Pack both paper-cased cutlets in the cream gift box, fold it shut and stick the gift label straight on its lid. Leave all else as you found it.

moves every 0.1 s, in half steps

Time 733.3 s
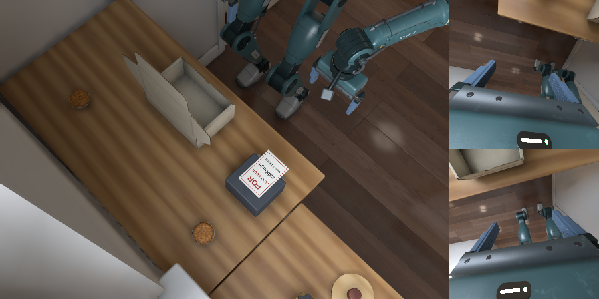C569 R494753450500600500430500572110e453709513 L565759389500600500431500572110e633699421

hold
B501501500
B503505500
B505510500
B508515500
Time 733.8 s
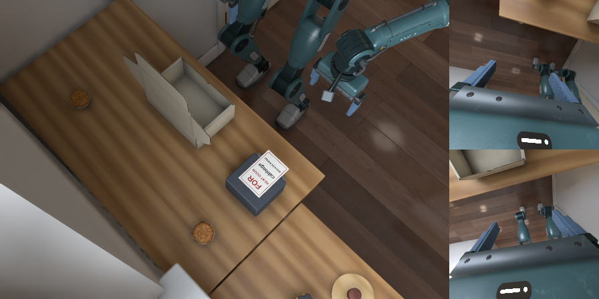C569 R495753449500600500430500572110e454709511 L566759387500600500431500572110e634699419

B511519500
B514523500
B516527500
B517531499
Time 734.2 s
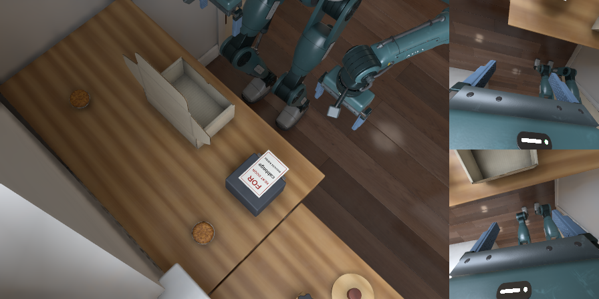C569 R497753438500600500430500572110e456709501 L568759376500600500431500572110e636699409

B519534499
B520536500
B521537500
B522539500
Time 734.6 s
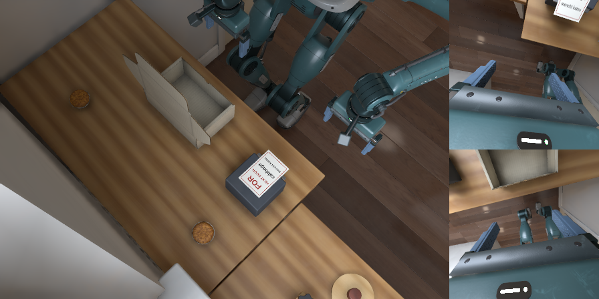C569 R501753422500600500431500572110e461709485 L573759360500600500431500572110e641699392

B523539500
B522539500
B522538499
B521537499
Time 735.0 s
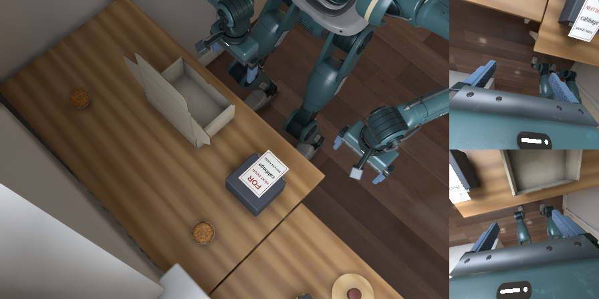C569 R506753404500600500431500572110e465709467 L577759342500600500431500572110e645699374

B520535500
B518532500
B516529500
B514525500
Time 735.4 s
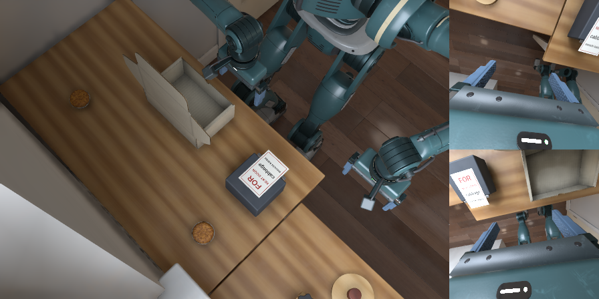C569 R510753389500600500431500572110e469709452 L581759327500600500431500572110e649699359

B512521500
B510517500
B507512500
B504507500
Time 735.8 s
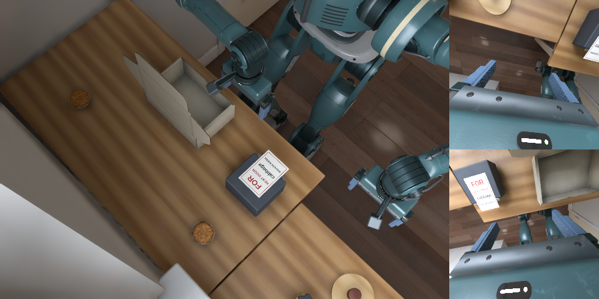C569 R512753380500600501431499572110e471709443 L583760318500600500431500572110e651699351

hold
hold
hold
hold
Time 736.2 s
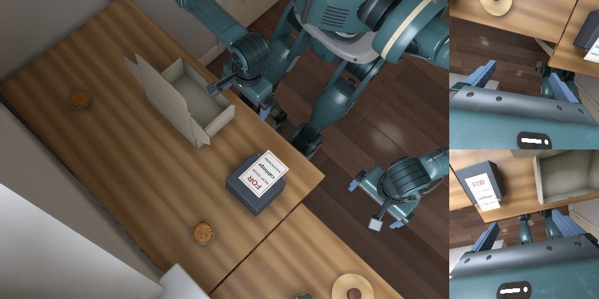C569 R512753380500600500431500572110e471709443 L583759318500600500431500572110e651699350

hold
R500502500 L500502500
R500512500e500512500 L500512500e500512500
R500530500e500530500 L500530500e500530500
R500546500e500544500 L500546500e500544500
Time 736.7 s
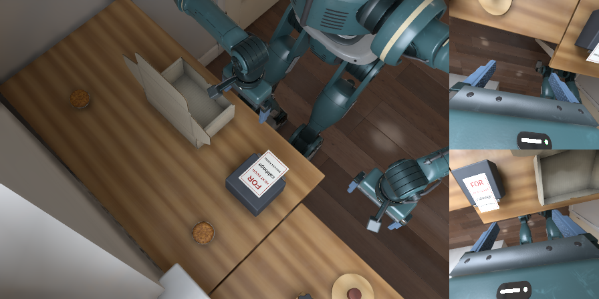C569 R512756380500600500431500572110e471712443 L583762318500600500431500572110e651702350

R500552500e500548500 L500552500e500548500
R500550500e500548500 L500550500e500548500
R500542500e500544500 L500542500e500546500
R500526500e502532499 L500526500e500532500
